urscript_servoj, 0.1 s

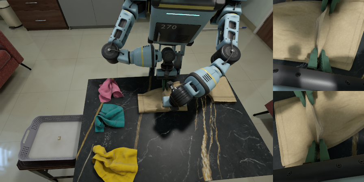R joints 87 25 -87 123 -143 94 85, 415 -43 769, 39 7 -92, 14 -99 -2, 8. L joints 102 -3 -84 47 -90 93 -122, 533 -22 769, -33 -5 -94, -15 99 0, 8. Torso joints 376. Base. Camera 956 -174 1471, -58 -5 -81, -10 100 1
servoj([1.5259, 0.4372, -1.5187, 2.1426, -2.5013, 1.6346, 1.4876]) # right
rq_move(237) # right
servoj([1.7813, -0.0573, -1.4741, 0.8127, -1.5740, 1.6290, -2.1219]) # left
rq_move(237) # left
set_torso([0.376])
set_base([0.000, 0.000, 0.0000])

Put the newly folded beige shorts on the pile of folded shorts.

servoj([1.5210, 0.4381, -1.5236, 2.1350, -2.5033, 1.6291, 1.4851]) # right
rq_move(243) # right
servoj([1.7773, -0.0612, -1.4773, 0.8017, -1.5765, 1.6266, -2.1280]) # left
rq_move(246) # left
